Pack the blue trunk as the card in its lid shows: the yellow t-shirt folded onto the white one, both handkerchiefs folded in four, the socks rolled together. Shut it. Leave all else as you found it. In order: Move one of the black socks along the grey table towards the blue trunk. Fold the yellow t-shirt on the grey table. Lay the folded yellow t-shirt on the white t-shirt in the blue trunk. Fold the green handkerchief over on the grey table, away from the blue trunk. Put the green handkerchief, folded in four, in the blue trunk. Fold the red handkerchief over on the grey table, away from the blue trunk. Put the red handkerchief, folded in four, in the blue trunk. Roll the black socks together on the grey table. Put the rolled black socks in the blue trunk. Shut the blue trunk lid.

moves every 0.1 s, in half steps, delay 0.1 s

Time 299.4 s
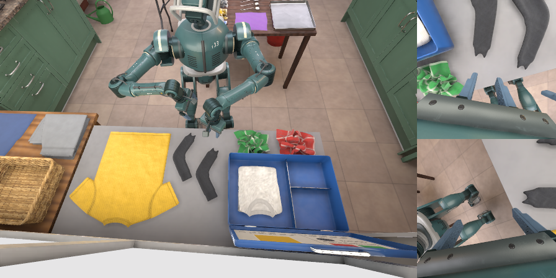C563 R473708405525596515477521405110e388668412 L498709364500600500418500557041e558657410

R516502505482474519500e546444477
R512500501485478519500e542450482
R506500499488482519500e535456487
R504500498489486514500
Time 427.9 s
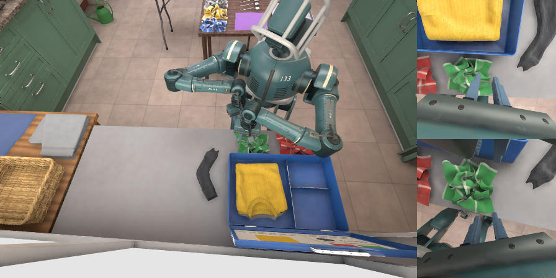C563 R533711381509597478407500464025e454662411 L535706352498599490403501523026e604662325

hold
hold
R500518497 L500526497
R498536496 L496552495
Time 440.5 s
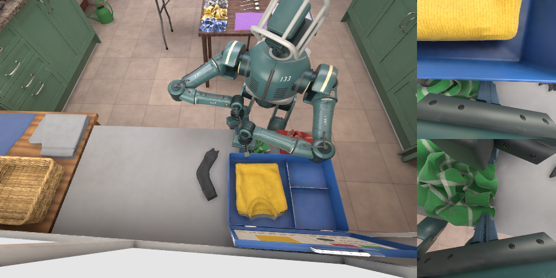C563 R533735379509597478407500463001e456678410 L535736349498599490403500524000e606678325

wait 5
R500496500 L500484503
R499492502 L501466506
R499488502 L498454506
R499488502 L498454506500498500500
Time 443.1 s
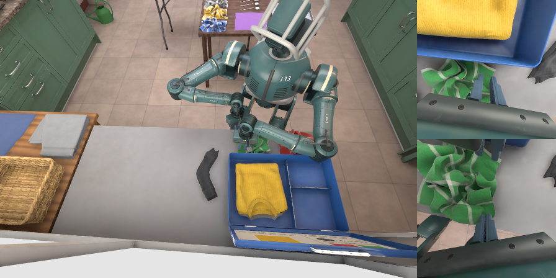C563 R533731380509597477407500464001e455676411 L535726351499600491401500516020e605673325

L503520500503488500500
L503524500503492500500
L501528498
L500530497
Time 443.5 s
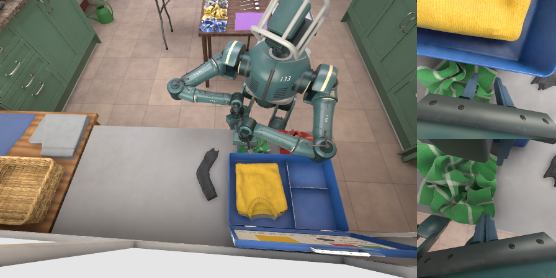C563 R533731380509597477407500464001e455676411 L536731350499600493400500510036e606677325

L500528497
L500516500
L500506500
hold
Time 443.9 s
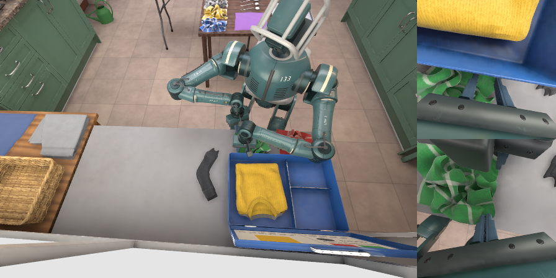C563 R533731380509597477407500464001e455676411 L535735350499600493400500510036e606678325

hold
L500502500
L500504500
L500506500
L500508500
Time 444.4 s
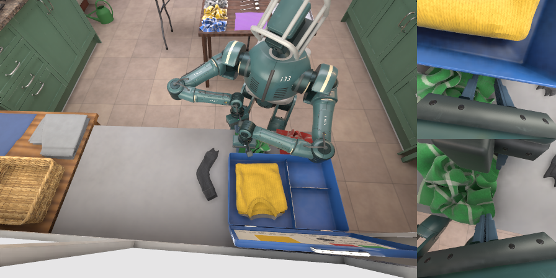C563 R533731380509597477407500464001e455676411 L535736350499600493400500510036e606679325

L500508500
L500506500
L500508500
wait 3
L500506500
hold
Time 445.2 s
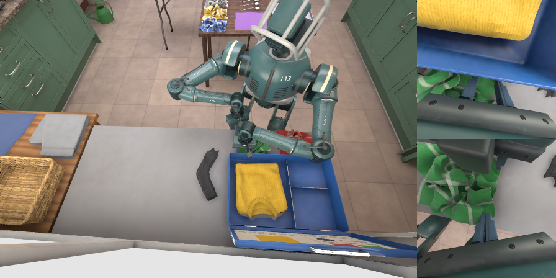C563 R533731380509597477407500464001e455676411 L535736350499600493400500510036e606679325

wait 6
L500506500500500500494
hold
hold
hold
L501506498500500500494
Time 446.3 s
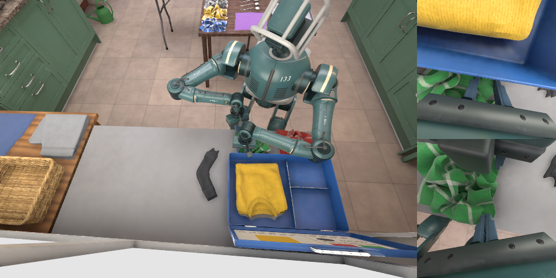C563 R533731380509597477407500464001e455676411 L535736350499600493400500510030e606679325

hold
hold
L500508500
L500508500498500499495
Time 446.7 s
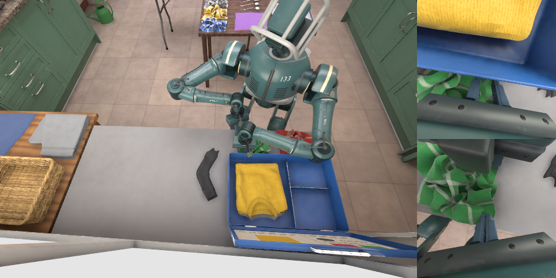C563 R533731380509597477407500464001e455676411 L535736350499600493400500510024e606679325

L501506498
L501506498500500500500
hold
L501508498500500500494
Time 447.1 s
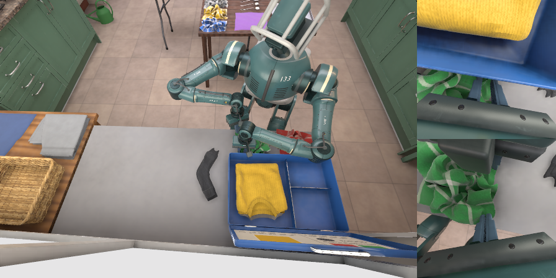C563 R533731380509597477407500464001e455676411 L535736350499600493400500510019e606679325

hold
L502506501
hold
L501506498500500500493
L501508498500500500493
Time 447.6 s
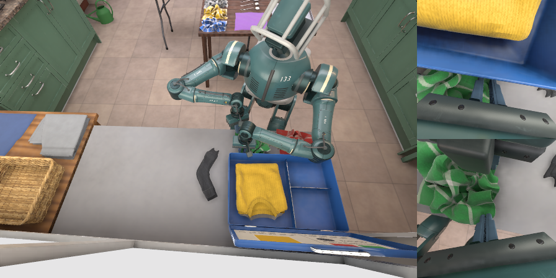C563 R533731380509597477407500464001e455676411 L535736350499600493400500510010e606679325

hold
L501506498500500497495
hold
hold
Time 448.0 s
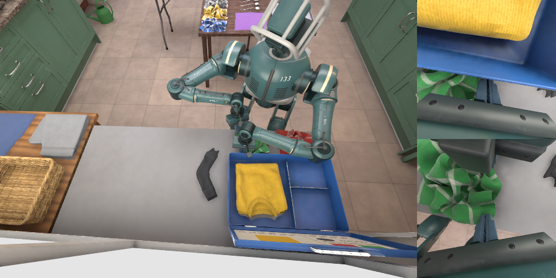C563 R533731380509597477407500464001e455676411 L535736350499600493400500510003e606679325

L503506500500500500500
hold
hold
L500508500
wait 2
R498486499 L499482502
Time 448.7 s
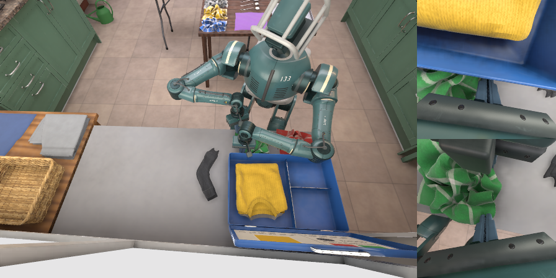C563 R533731380509597477407500464001e455676411 L535736350499600493400500510003e606679325

R498470499 L498456503
R498462499 L496438505
R497462500502502501500 L496436505
R490456497503510500500 L490438497502500501500
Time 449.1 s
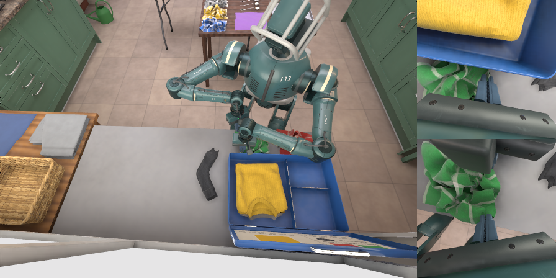C563 R533725380509597477407500464001e455672410 L535727351499600493400500510003e605674325

R484446495506518499500 L482440491504498505500
R481440492507524501500 L477442487504498505500
R482440494506524502500 L477444487504498505500
R481442492504524501500 L477442487504498505500
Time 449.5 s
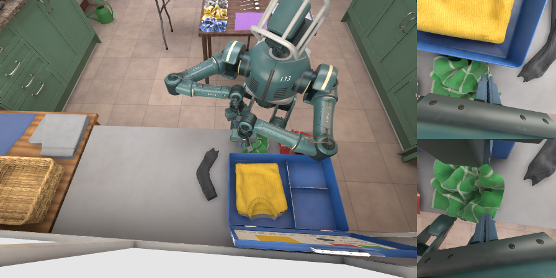C563 R530716379506598479403501474001e454666411 L532716349497600495400498509003e603670325

R479442494506524499500e500458510 L477442487505498506500
R479440494507526501500 L477442487505500506500
R481440495506524502500 L477444487504498505500
R482442494506524502500 L477442487502498507500
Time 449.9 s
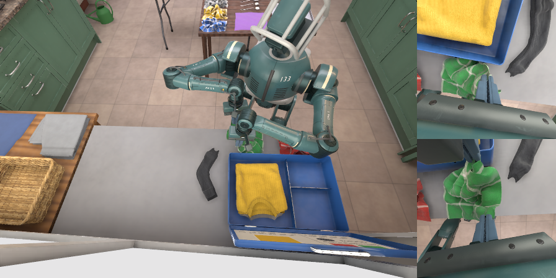C563 R525701378502599483400501494001e454656413 L526703346493600499401493508003e601663326

R481442492506522499500 L478444486502498507500
R481442492506514499500 L477444477502500507500
R482444491506506499500 L477444467502500507500
R483446492507502501500 L478444463501500508500
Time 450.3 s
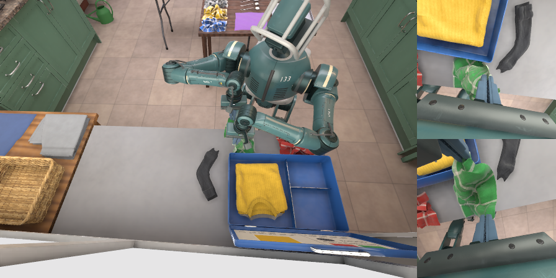C563 R522691376500599486400501506001e455651414 L522693343489599500401489507003e599659327

R485446491507500501500 L477444462499500507500
R483444492507500501500e507464508 L477444462499500507500
R482446491506500499500e508454516 L477444462499500507500
R483446489504500501500e508450519 L478444460499500507500
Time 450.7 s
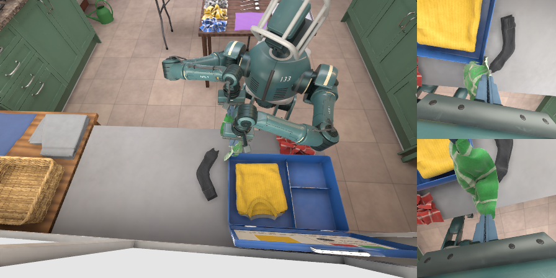C563 R518677375500600492400500507001e456643416 L517679334484599501402484506003e596651329

R483446489506500499500e512452517 L477442462499500507500
R483444492506500499500e513454515 L477444462499500507500
R483444492507500501500e516454515 L478444463499500507500
R483444492507500501500e519456512 L478442463499500507500
